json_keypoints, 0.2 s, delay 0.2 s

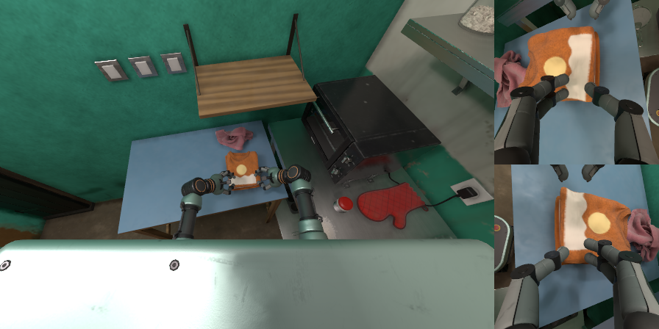R 472 -59 117, 30 59 -75, 88 13 45, 21, tips 0 -19 145, 12 18 147, -12 19 147. L 456 73 117, 45 -51 -73, -88 -14 -45, 21, tips 0 20 145, 12 -18 146, -12 -19 146. Base. Head 0 60. Camera 118 0 871, 50 0 -87, 0 -100 0
{"right": {"points": [436.3, -129.6, 206.9, 454.1, -61.6, 107.5, 489.8, -56.3, 125.8], "thumb": [0.0, -19.3, 145.4], "index": [11.5, 18.1, 146.6], "middle": [-11.5, 18.6, 146.8]}, "left": {"points": [401.5, 134.6, 205.0, 437.6, 70.3, 108.1, 474.0, 76.1, 126.5], "thumb": [0.0, 19.8, 145.3], "index": [11.5, -18.5, 146.2], "middle": [-11.5, -18.5, 146.3]}, "base": [0.0, 0.0, 0.000], "head": [-0.001, 1.048]}

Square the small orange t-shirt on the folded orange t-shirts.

{"right": {"points": [496.0, -119.4, 215.9, 511.9, -51.3, 116.2, 548.4, -45.6, 134.4], "thumb": [0.0, -19.3, 145.1], "index": [11.5, 17.6, 146.3], "middle": [-11.5, 18.9, 146.9]}, "left": {"points": [463.1, 137.6, 216.1, 498.4, 77.8, 116.1, 535.0, 83.4, 134.1], "thumb": [0.0, 20.1, 145.4], "index": [11.5, -18.4, 146.2], "middle": [-11.5, -18.4, 146.4]}, "head": [-0.003, 1.049]}
